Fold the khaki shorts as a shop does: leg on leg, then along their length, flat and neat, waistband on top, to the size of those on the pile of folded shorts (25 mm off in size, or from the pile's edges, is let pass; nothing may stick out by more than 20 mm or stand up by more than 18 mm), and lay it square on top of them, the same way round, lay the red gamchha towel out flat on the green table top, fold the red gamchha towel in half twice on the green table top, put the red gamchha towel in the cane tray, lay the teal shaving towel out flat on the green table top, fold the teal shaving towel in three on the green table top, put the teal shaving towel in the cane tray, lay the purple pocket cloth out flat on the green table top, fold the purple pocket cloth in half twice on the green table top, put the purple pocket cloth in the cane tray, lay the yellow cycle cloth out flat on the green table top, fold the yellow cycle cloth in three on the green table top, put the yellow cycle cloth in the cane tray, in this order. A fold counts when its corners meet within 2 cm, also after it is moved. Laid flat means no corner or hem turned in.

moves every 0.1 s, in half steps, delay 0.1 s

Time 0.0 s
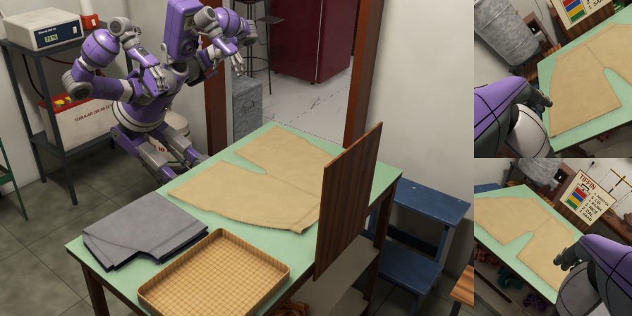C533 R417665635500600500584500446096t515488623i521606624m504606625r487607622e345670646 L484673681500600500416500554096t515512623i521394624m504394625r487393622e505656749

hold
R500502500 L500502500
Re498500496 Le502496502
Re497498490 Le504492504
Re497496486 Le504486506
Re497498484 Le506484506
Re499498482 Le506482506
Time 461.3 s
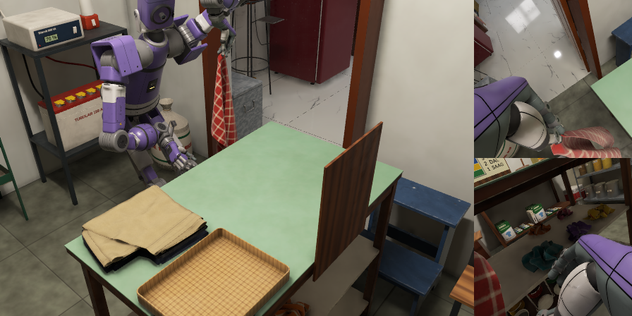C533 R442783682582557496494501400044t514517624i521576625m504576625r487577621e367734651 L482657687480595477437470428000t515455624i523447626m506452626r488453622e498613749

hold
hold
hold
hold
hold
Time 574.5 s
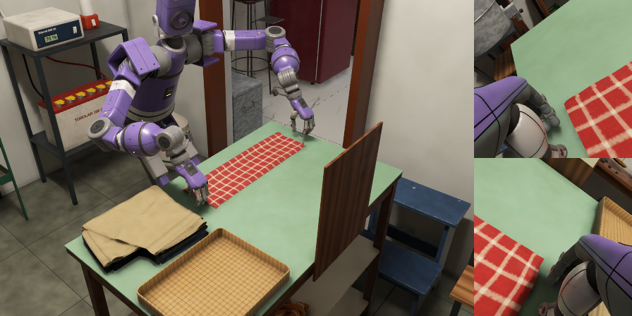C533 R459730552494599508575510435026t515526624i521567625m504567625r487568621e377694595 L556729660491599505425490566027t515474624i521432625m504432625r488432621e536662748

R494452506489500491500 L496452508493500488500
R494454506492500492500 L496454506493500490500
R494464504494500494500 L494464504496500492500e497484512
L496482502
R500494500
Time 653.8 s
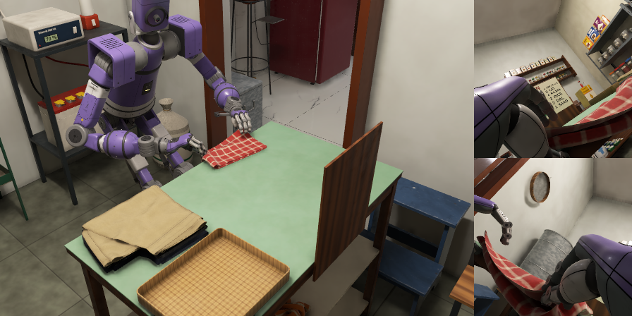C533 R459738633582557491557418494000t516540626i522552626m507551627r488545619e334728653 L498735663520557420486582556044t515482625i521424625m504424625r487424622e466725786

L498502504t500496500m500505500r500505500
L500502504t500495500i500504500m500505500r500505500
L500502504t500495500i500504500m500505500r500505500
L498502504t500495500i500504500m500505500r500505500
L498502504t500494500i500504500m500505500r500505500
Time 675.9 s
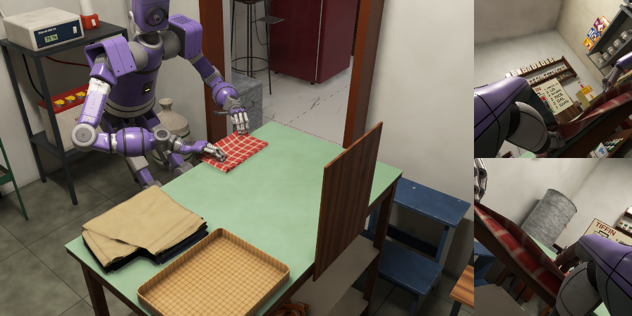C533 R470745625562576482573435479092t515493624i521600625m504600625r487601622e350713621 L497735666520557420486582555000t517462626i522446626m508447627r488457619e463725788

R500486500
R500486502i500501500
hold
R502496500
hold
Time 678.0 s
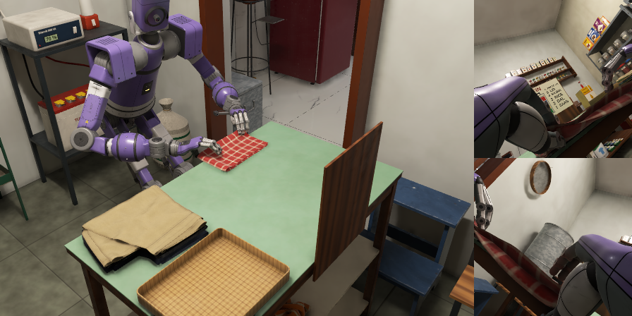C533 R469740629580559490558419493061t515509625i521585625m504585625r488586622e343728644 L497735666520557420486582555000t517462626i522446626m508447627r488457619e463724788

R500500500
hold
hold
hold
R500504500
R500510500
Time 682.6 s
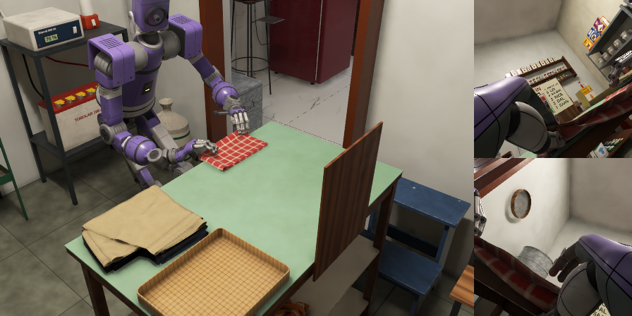C533 R468740629593532483532405495056t515512625i521582625m504582625r488583622e361740684 L497735666520557420486582555000t517462626i522446626m508447627r488457619e463724788

R498500500499504486500
R498500500500502492500
hold
R500500500500500500500
hold
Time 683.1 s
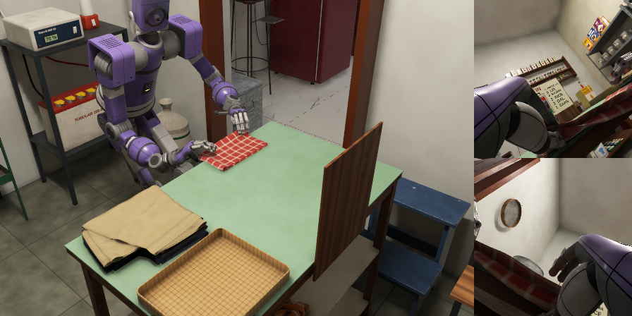C533 R467740629595525481524403495056t515512625i521582625m504582625r488583622e364740687 L497735666520557420487582555000t517462626i522446626m508447627r488457619e463725789

hold
R500498500
R500494500
R500488500e490500493
R500484500
R498484502
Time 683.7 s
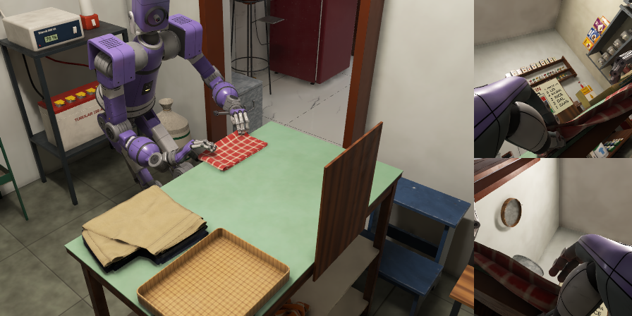C533 R467738629595525481525403495056t515512625i521582625m504582625r488583622e363740686 L497735666520557420486582555000t517462626i522446626m508447627r488457619e463725789

R496484504
R496484504
R496484502
R496488502
R498492502
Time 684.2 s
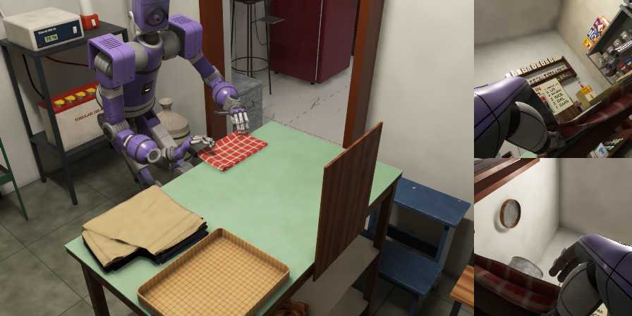C533 R466734630595525481525403495056t515511625i521582625m504582625r488583622e360740686 L497735666520557420486582555000t517462626i522446626m508447627r488457619e463725789

hold
R500498500
hold
hold
Rt500505500i500495500m500495500r500495500
hold
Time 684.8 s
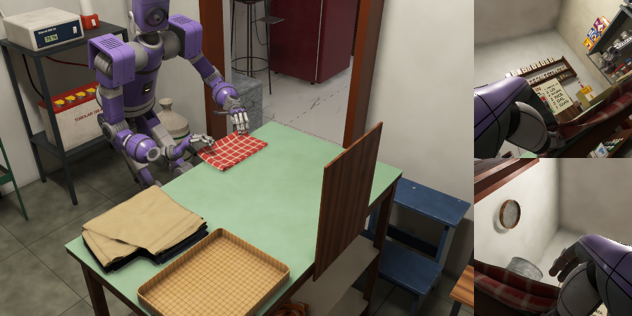C533 R466733630595525481525403495055t515512625i521582626m504581625r488582622e360740686 L497735666520557420486582555000t517462626i522446626m508447627r488457619e463725789

R500502500i500495500m500495500r500495500
Rt500504500i500495500m500495500r500495500
Rt500504500i500495500m500495500r500495500
Rt500504500i500494500m500495500r500495500
Rt499505500i500494500m500495500r500494500
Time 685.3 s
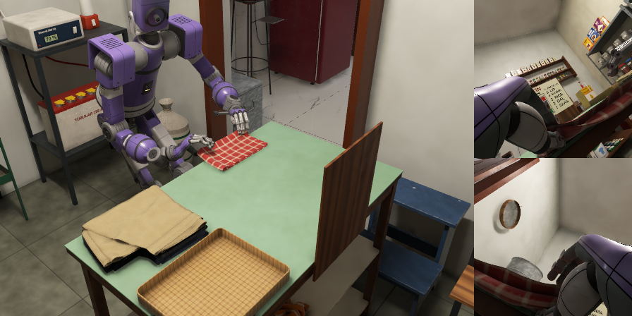C533 R466733630595525481525403495039t516518625i521573626m504573625r488574622e360740686 L497735666520557420486582555000t517462626i522446626m508447627r488457619e463725789

Rt499505500i500494500m500495500r500494500
Rt500505500i500494500m500495500r500494500
Rt500506500i500494500m500495500r500494500
Rt500506500i500494500m500495500r500494500
Rt500506500i500494500m500495500r500494500
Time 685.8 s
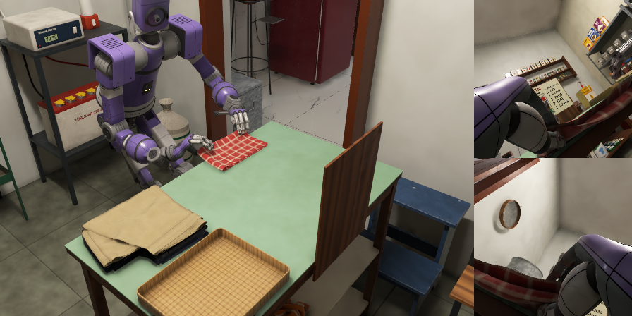C533 R466733630595525481525403495024t515526625i521564626m504565625r488564622e360740686 L497735666520557420487582555000t517462626i522446626m508447627r488457619e463725789

Rt500506500i500494500m500495500r500494500
Rt500506500i500494500m500495500r500494500
Rt500506500i500494500m500495500r500494500
Rt500506500i500494500m500495500r500494500
Rt500507500i500494500m500495500r500494500
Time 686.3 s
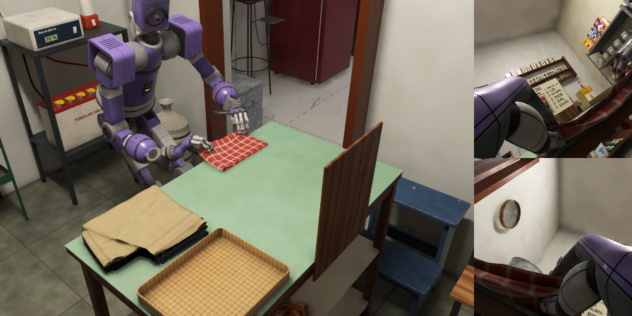C533 R466733630595525481525403495007t515534625i521555626m504558626r488555622e360740686 L497735666520557420486582555000t517462626i522446626m508447627r488457619e463725789

Rt500507499i500493499m500495500r500494499
Rt500507499i500493498m500495500r500494499
Rt500509499m500494500
Rt500504499i499496499m500494500r500497500
Rt500506498m500498499
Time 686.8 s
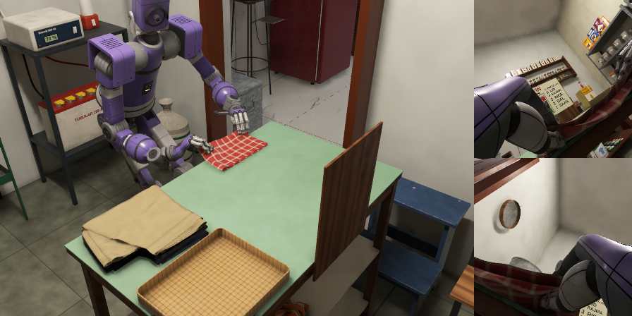C533 R466733630595525481525403495001t515536626i522553626m504552627r487548621e360740686 L497735666520557420486582555000t517462626i522446626m508447627r488457619e463725789

Rt501520493i498488496m501494496
Rt503533486i498481492m501491494
Rt505541479i498476488m501488493
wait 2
R498500500
R498502500
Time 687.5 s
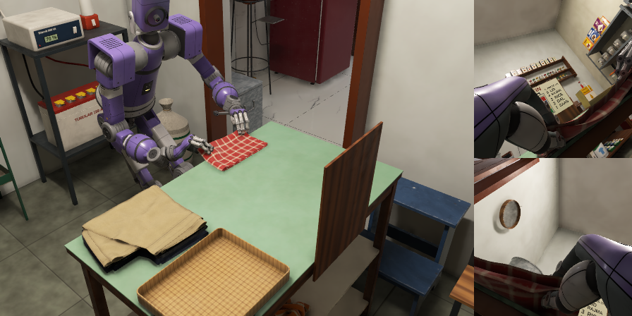C533 R466733630595525481525403495000t515537625i521552626m504552626r487548622e360740686 L497735666520557420486582555000t517462626i522446626m508447627r488457619e463725789

hold
R500502500
R500502500
hold
R498502500
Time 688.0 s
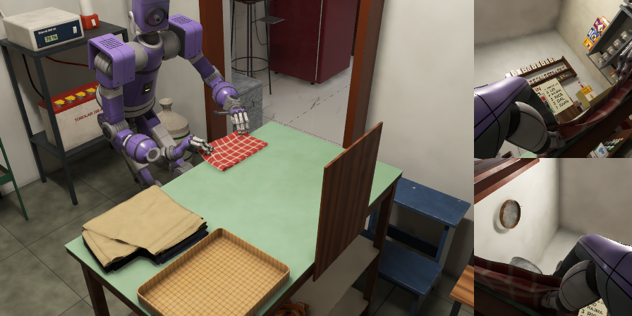C533 R466734630595525481525403495000t515537625i521552626m504552626r487548622e360740687 L497735666520557420486582555000t517462626i522446626m508447627r488457619e463725789

R498502500
hold
R500502500
R500504500
hold
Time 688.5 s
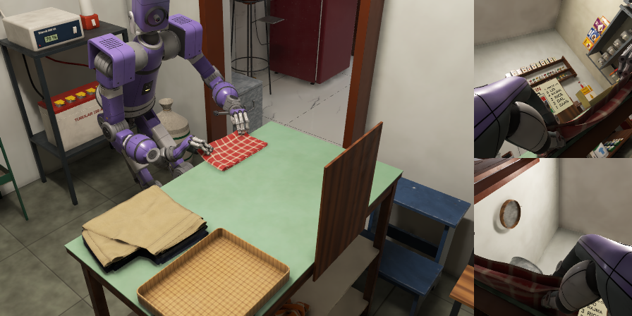C533 R466735630595525481525403495000t515537625i521552626m504552626r487548622e360740687 L497735666520557420486582555000t517462626i522446626m508447627r488457619e463725789

R498502500
hold
R498502500
R500502500
R500504500
hold
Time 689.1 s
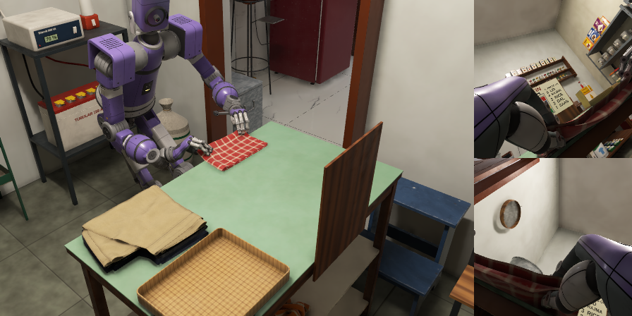C533 R465735630595525481525403495000t515537625i521552626m504552626r487548622e360740687 L497735666520557420486582555000t517462626i522446626m508447627r488457619e463725789

hold
R498502500
hold
hold
hold
R504492496502498508500e480500475 L502494498502500502500
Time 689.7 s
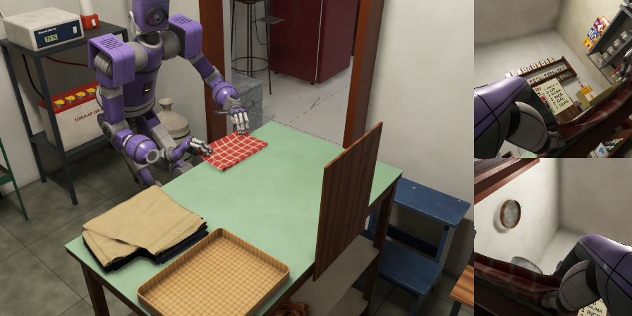C533 R465736630595525481525403495000t515537625i521552626m504552626r487548622e360740687 L497735666520557420486582555000t517462626i522446626m508447627r488457619e463725789

R508484492503496514500e463498448 L506486494502500504500
R511472487505494522500e442490407 L511476489504500506500
R515466487508494528500e432476366 L515470487506500508500
R517460487508494528500e431454326 L517464485506500508500
R517458489508494526500 L517464485506500508500
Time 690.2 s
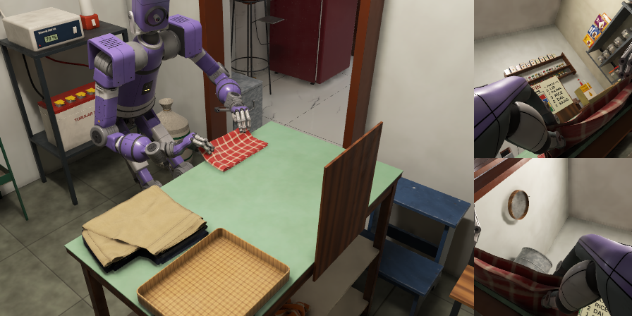C533 R468730628590542487541409492000t515537625i521552626m504552626r487548622e346735660 L499730664517561422483579558000t517461626i522446626m508447627r488457619e476716788

R517458487509494523500 L519462485506500508500
R517456481509496523500e502362304 L521458483506500508500
R519456477509496523500 L521454483506500508500
R519454475511498523500 L521452483508500508500
R519456481511496521500 L519454485508500508500
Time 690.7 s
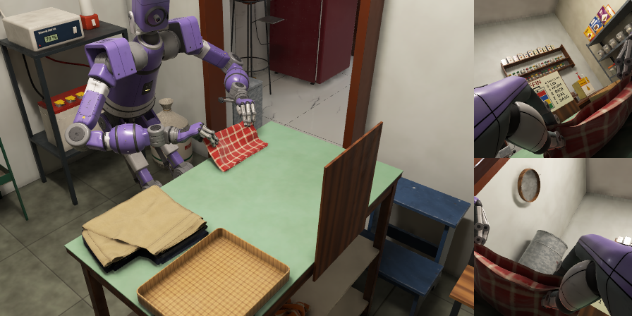C533 R473720624580560495559420487000t515537625i521552626m504552626r487547622e347705616 L504720660513566426477574563000t517461626i522446626m508447627r488457619e492702785

R517458485507496520500e534398436 L517458485506500508500
R517458485507496516500e537394446 L517460485504500508500
R519454483507498512500e535390454 L519456485504500506500
R521452483505500510500e536390464 L519452485504500506500
R519450483504500508500e532386472 L521450483504502506500
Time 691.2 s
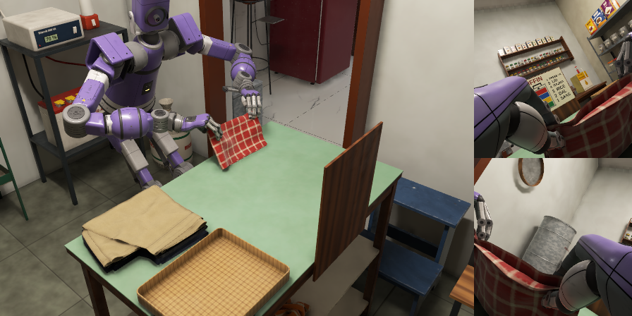C533 R477709620571571501570431482000t515537625i521552626m504552626r487547622e356678603 L508709656509571430473569567000t517461626i522446626m508447627r488457619e500690780

R519450483504500506500e533390482 L519452483504502506500
R517450483504500506500e534396492 L517452485506500506500
R517450485504500506500e530396500 L515450487506500506500e519450487
R513450489504500506500e524402507 L513450489504500506500e515452489
R512448491502500506500e519408513 L512450491502500504500e511458489
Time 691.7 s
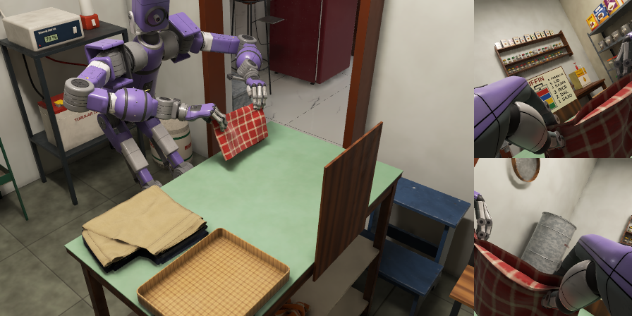C533 R481697616567574504573435479000t515537625i521552626m504552626r487547622e363652601 L513697652505574433470565570000t517461626i522446626m508447627r488457619e506677776

R508448492502500506500e515418517 L508450494502500504500e510460491
R508446494e511422519 L508448494
R506448496502500502500e509430521 L506448496502500502500
R506450496e505438522 L504450496502500502500
R502460496500500504500e503452520 L502460498502500502500
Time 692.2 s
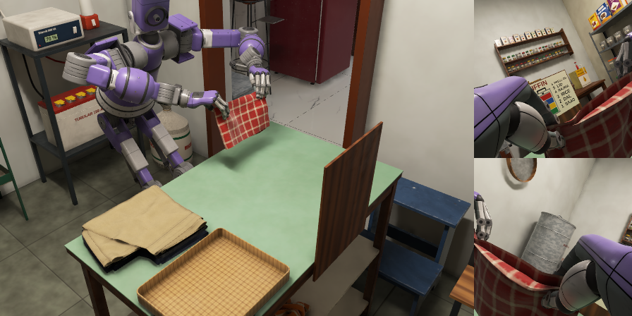C533 R483684615565576506575438478000t515537625i521552626m504552626r487547622e366633606 L515683650503576435468562571000t517461626i522446626m508447627r488457619e508668774

R500472498e501468514 L500472498502500502500
R500486500e500484508
Re502498502
hold
L500498500
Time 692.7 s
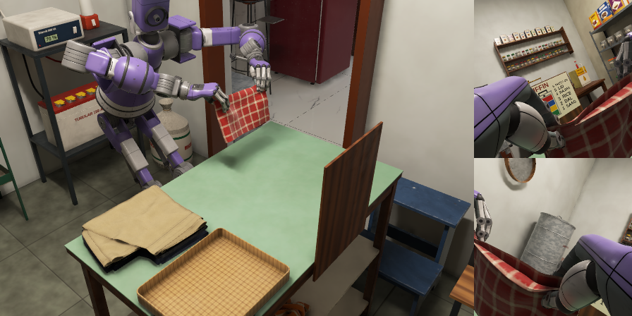C533 R483679614564577506576439478000t515537625i521552626m504552626r487547622e366629608 L515679650502577436467561572000t517461626i522446626m508447627r488457619e508666773

hold
hold
hold
hold
B501498500
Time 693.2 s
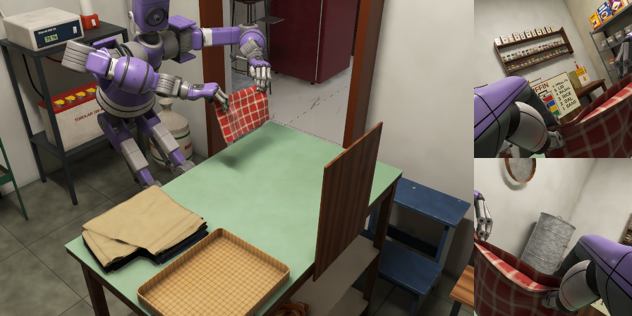C533 R483679614564577506576439478000t515537625i521552626m504552626r487547622e366629608 L515679650502577436467561572000t517461626i522446626m508447627r488457619e508666773

B503495500
B504492500
R500502498502500500500 B504489500
B505487500
B506485500
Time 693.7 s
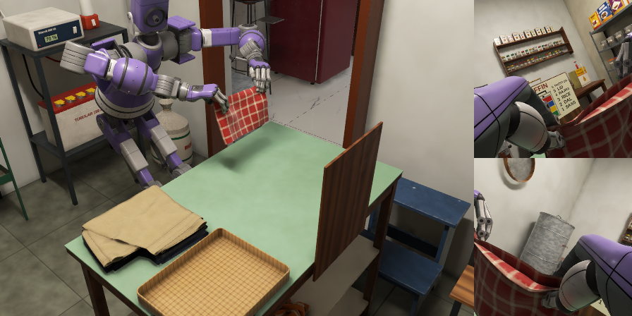C533 R482679611564577507576439477000t515537625i521552626m504552626r487547622e364629603 L514679647502577436467561572000t517461626i522446626m508447627r488457619e506666769

B507483500
B508480500
B509477500
B510475500
B511473500
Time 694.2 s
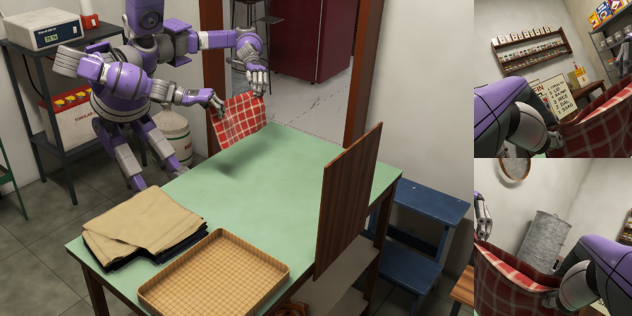C533 R479679601564577507576439477000t515537625i521552626m504552626r487547622e361629592 L510679637502577436467561572000t517461626i522446626m508447627r488457619e503666758

R500500498 B512472500
B513469501
B513468501
B514466500
B514465500
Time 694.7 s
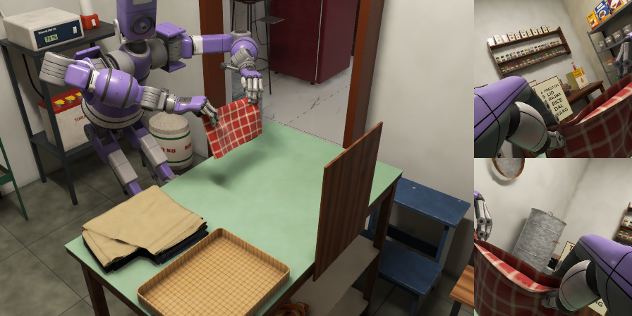C533 R473679585564577507576439477000t515537625i521552626m504552626r487547622e355629576 L505679621502577436467561572000t517461626i522446626m508447627r488457619e497666742

B515463500
B516462500
B516461500
B516461500
B517459500
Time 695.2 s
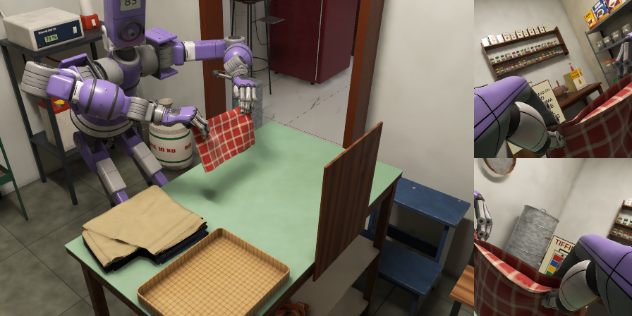C533 R466679565564577507576439477000t515537625i521552626m504552626r487547622e348629556 L498679601502577436467561572000t517461626i522446626m508447627r488457619e490666722

B517458500
B517458500
B517457500
B518457501
B518457501
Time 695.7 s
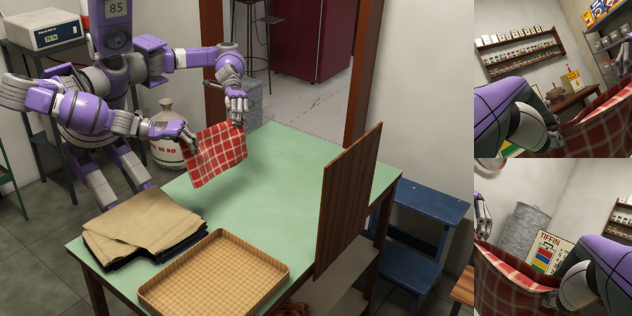C533 R459679543564577507576439477000t515537625i521552626m504552626r487547622e341629533 L490679579502577436467561572000t517461626i522446626m508447627r488457619e482666699

B517458500
B517458500
B517459500
B517459500
B516460500
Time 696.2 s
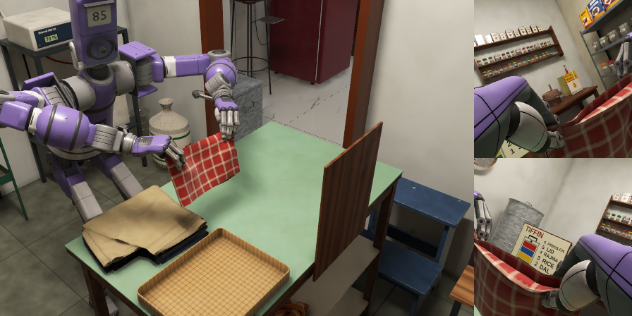C533 R451679521564577507576439477000t515537625i521552626m504552626r487547622e333629512 L483679557502577436467561572000t517461626i522446626m508447627r488457619e475666678

B516460500
B516461500
B515464500
B515465501
B514466501
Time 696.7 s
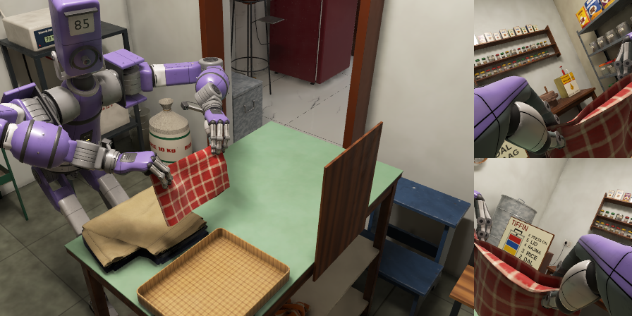C533 R444679500564577507576439477000t515537625i521552626m504552626r487547622e326629492 L476679536502577436467561572000t517461626i522446626m508447627r488457619e468666658

B513467500
B512469500
B512471500
B511473500
B510476500
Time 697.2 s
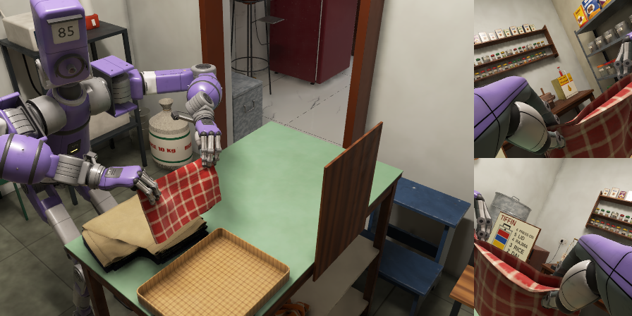C533 R439679484564577507576439478000t515537625i521552626m504552626r487547622e321629475 L470679520502577436467561572000t517461626i522446626m508447627r488457619e462666642

B509478500
B508480500
B507482500
B507484500
B506487500
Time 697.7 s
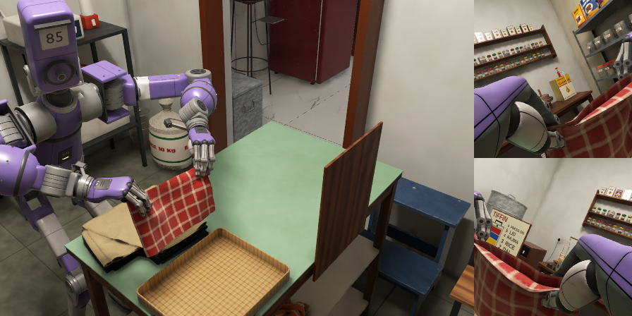C533 R435679473564577507576439478000t515537625i521552626m504552626r487547622e317629465 L466679509502577436467561572000t517461626i522446626m508447627r488457619e459666632

B504490500
B503492500
B502495500
hold
hold
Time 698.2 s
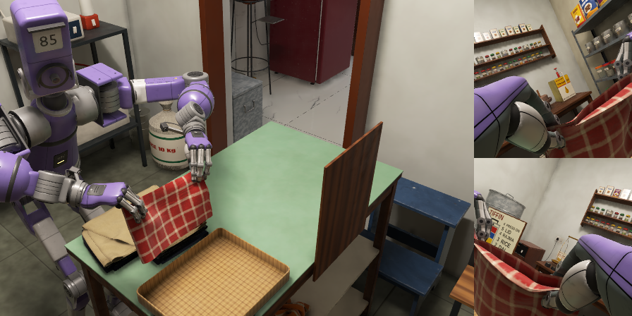C533 R433679469564577507576439477000t515537625i521552626m504552626r487547622e316629461 L465679505502577436467561572000t517461626i522446626m508447627r488457619e457666628

hold
hold
hold
hold
hold
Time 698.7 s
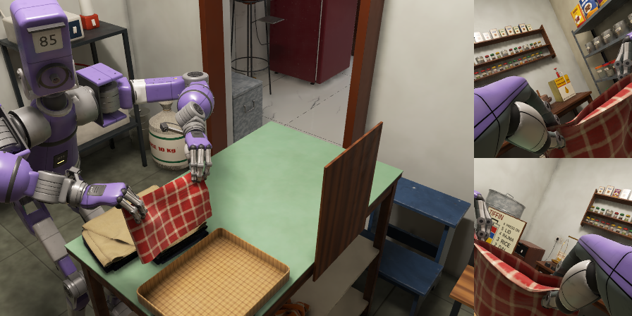C533 R434679469564577507576439477000t515537625i521552626m504552626r487547622e316629461 L465679505502577436467561572000t517461626i522446626m508447627r488457619e457666628

hold
hold
hold
hold
hold
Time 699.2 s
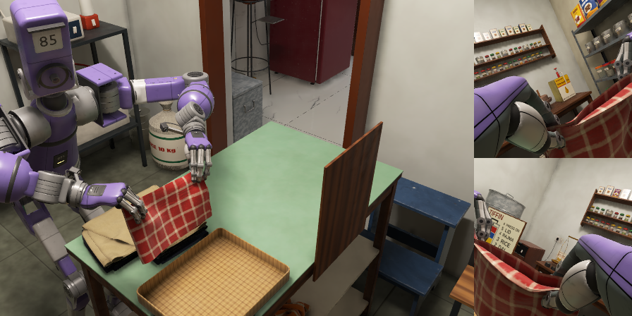C533 R434679469564577507576439478000t515537625i521552626m504552626r487547622e316629461 L465679505502577436467561572000t517461626i522446626m508447627r488457619e457666628

hold
R508500494 L508500494
R519500487 L519500485
R531502476 L531502476
R538504470498500498500 L538502472498500498500
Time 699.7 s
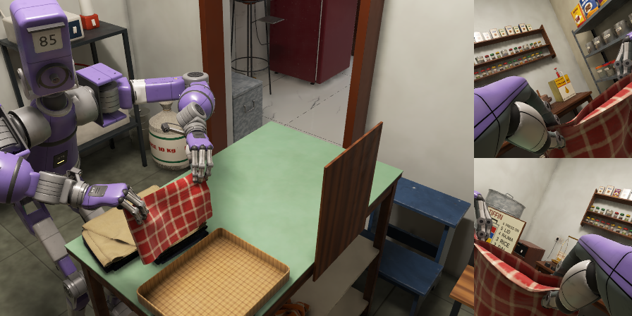C533 R436679467564577507576439478000t515537625i521552626m504552626r487547622e319630461 L467679503502577436467561572000t517461626i522446626m508447627r488457619e458665625

R540504468 L542504467
R540504468 L542506467
R540506468500500498500 L540506470500500498500
R540508468 L540506468
R540508468498502498500e536520498 L540508468498500498500e506486464
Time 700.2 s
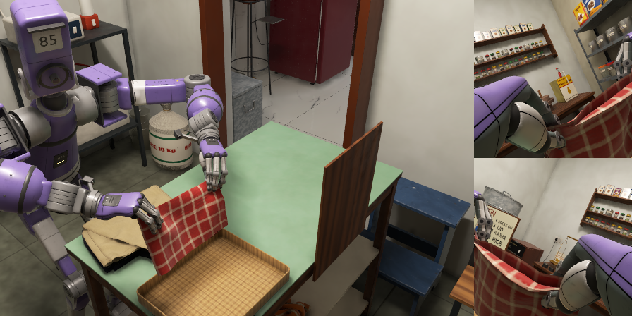C533 R447680458564576507575438478000t515537625i521552626m504552626r487547622e328637459 L478680495503576435468562572000t517461626i522446626m508447627r488457619e460664616

R538506468e534516500 L540510468498500498500
R538506470498500496500e534526498 L540508470
R538510468e532540494 L538508468498500498500
R538514468498500498500 L540512468e501498458
R540512466 L542512465498500496500e499524458
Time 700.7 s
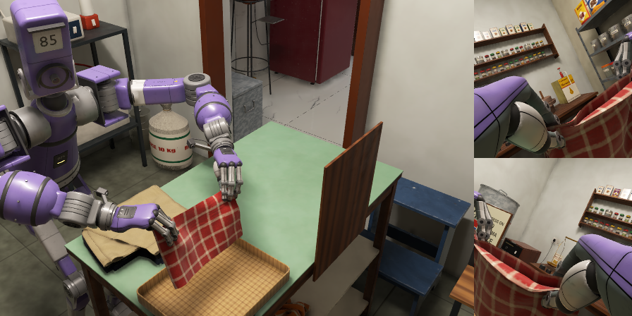C533 R457682450566575505574436479000t515537625i521552626m504552626r487547622e337645458 L488682486504575434469564571000t517461626i522446626m508447627r488457619e461660605

R540516468498500496500 L542518467
R540518466 L542520467498500496500
R538526466498502496500 L540526468
R536524468498502496500 L536526468498498496500
R532526472498500496500 L532526472498498496500
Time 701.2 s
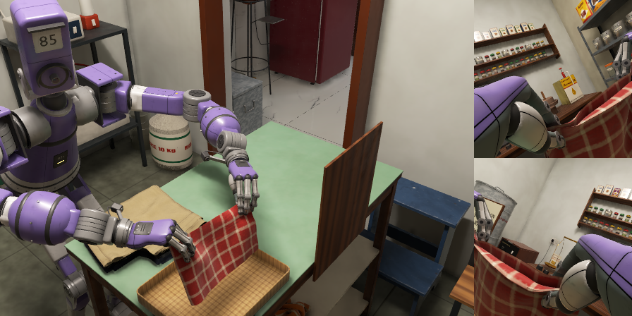C533 R467687441567574504573435480000t515537625i521552626m504552626r487547622e346662459 L498687477505574433470565570000t517461626i522446626m508447627r488457619e459673592

R529528474 L531530476498500496500
R527536478498500498500 L527536478498500498500
R523538483 L521540483
R515536487 L515536487
R510526491 L510528491
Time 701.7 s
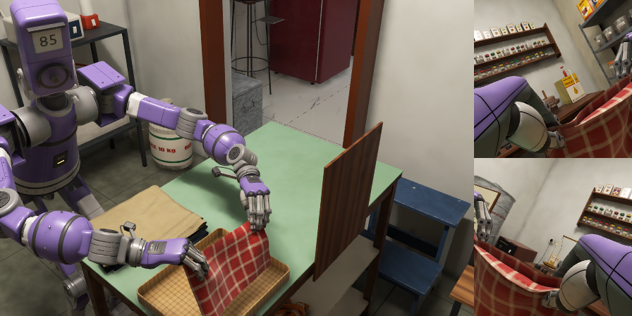C533 R474696435568573503572433481000t515537625i521552626m504552626r487547622e356676464 L505696471506573432471567569000t517461626i522446626m508447627r488457619e455682581

R504514496 L506514496
hold
L500500500
hold
hold
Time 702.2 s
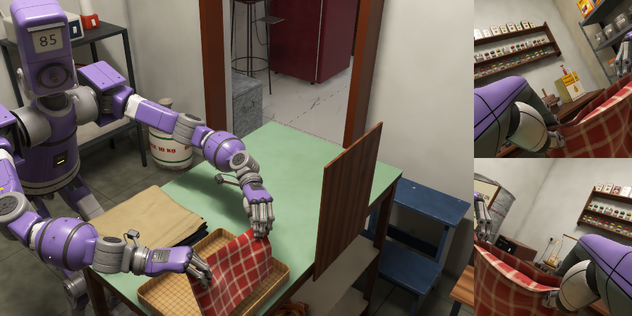C533 R475699434568573503572433481000t515537625i521552626m504552626r487547622e357678465 L506699470507573432471567569000t517461626i522446626m508447627r488457619e454683579

hold
hold
hold
hold
R506504498 L506506498
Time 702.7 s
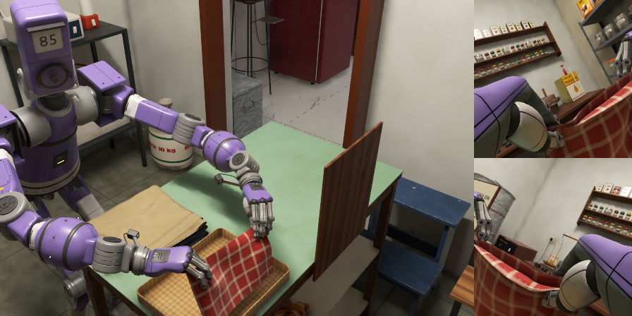C533 R475699434568573503572433481000t515537625i521552626m504552626r487547622e357678465 L506699470507573432471567569000t517461626i522446626m508447627r488457619e454683579

R512512495 L512512495
R516522495498500498500 L514520495498500498500
R514526495 L514526497
R506528500 L508528500
R500528504 L498526502
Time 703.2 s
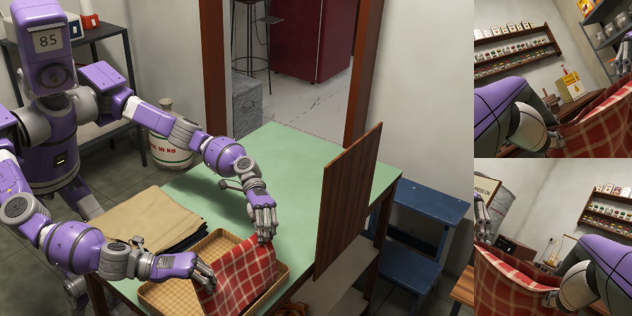C533 R477704433569572502571432482000t515537625i521552626m504552626r487547622e362682470 L509704470507572431472568568000t517461626i522446626m508447627r488457619e451685573

R492528508 L490528507
R487526513502500502500 L487528513502500502500
R483524511 L485524513
R483526513502500504500 L485524515502500504500
R485526513504500504500 L485524513502500504500
